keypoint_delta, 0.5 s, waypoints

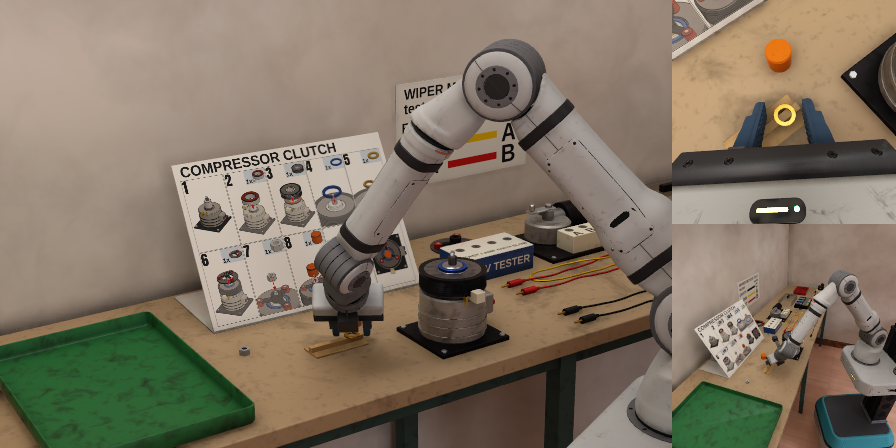R 3 754 1699, 4 75 65, 100 0 -6, 40. Base. Camera 781, -1 32 95, 100 3 0

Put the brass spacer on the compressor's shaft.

R501501500538500498459501503 B500500500
